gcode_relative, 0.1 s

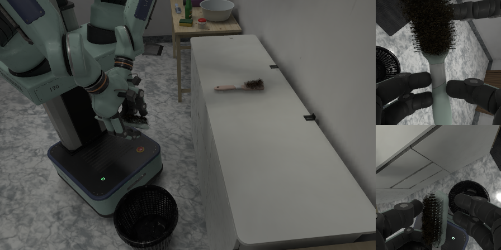R 551 -118 891, 10 42 -90, 27 -89 -38, 47, tips 0 -35 176, 15 34 178, -15 34 178. L 445 -137 838, 30 -64 -70, -3 -74 67, 16, tips 0 21 158, 15 -18 160, -15 -17 160. Camera 1016 -445 1394, -46 56 -69, 77 64 0

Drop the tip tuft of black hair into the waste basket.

T1 G91 G1 X0.5 Y3.5 Z-4.7 A-1.0 B-0.4 C-0.6 S42.1
T1 M100 (thumb) 0.0 2.9 0.0
T1 M100 (index) 0.0 -3.6 0.0
T1 M100 (middle) 0.0 -3.6 0.0
T2 G91 G1 X0.0 Y0.0 Z0.0 A0.0 B0.0 C0.0 S1.6
